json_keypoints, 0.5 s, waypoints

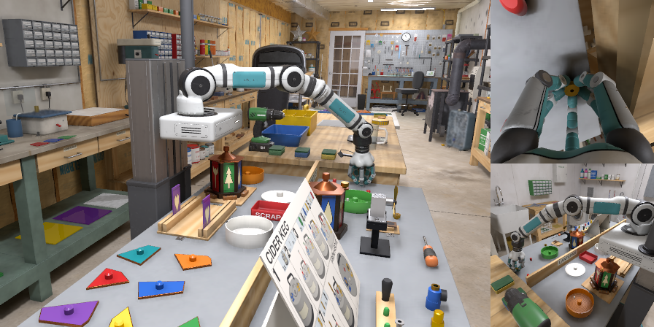R 645 469 19, 6 22 -97, 94 33 13, 22, tips 0 -20 146, 17 -6 146, 11 14 146, -11 16 147, -19 -6 146. Base. Camera 660 -1327 554, -29 92 -26, 95 30 1
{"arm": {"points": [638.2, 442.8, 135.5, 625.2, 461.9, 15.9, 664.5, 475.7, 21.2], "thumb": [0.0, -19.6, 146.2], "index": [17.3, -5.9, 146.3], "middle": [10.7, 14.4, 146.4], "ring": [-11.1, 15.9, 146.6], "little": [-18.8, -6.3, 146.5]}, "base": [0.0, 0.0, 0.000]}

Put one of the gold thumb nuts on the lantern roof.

{"arm": {"points": [638.5, 443.4, 135.7, 633.7, 465.5, 17.2, 656.6, 473.5, 20.3], "thumb": [0.0, -7.6, 140.2], "index": [2.5, 0.0, 137.5], "middle": [-0.3, -0.6, 136.4], "ring": [-1.1, 0.9, 136.6], "little": [-0.8, -0.3, 136.5]}, "base": [-0.3, 0.1, 0.000]}
